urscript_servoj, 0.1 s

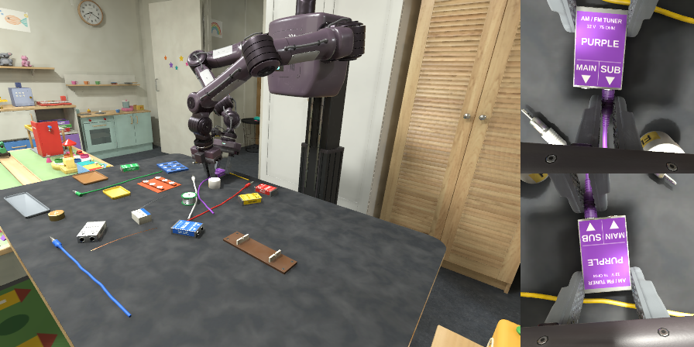R joints 75 47 -127 122 -31 -45 -60, 336 -132 19, 32 14 -94, 40 -92 0, 44. L joints 81 -9 -122 65 -56 16 11, 408 -89 19, -20 -8 -98, -38 92 0, 11. Torso joints 823. Base. Camera 863 862 402, -56 -76 -33, -81 58 3
servoj([1.3050, 0.8243, -2.2094, 2.1313, -0.5367, -0.7856, -1.0427]) # right
rq_move(152) # right
servoj([1.4134, -0.1520, -2.1266, 1.1378, -0.9824, 0.2849, 0.1845]) # left
rq_move(229) # left
set_torso([0.823])
set_base([0.000, 0.000, 0.0000])

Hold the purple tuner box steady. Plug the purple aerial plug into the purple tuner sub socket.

servoj([1.3056, 0.8274, -2.2140, 2.1338, -0.5278, -0.7853, -1.0538]) # right
rq_move(175) # right
servoj([1.4133, -0.1515, -2.1277, 1.1358, -0.9817, 0.2883, 0.1804]) # left
rq_move(255) # left
set_base([0.000, 0.000, -0.0003])
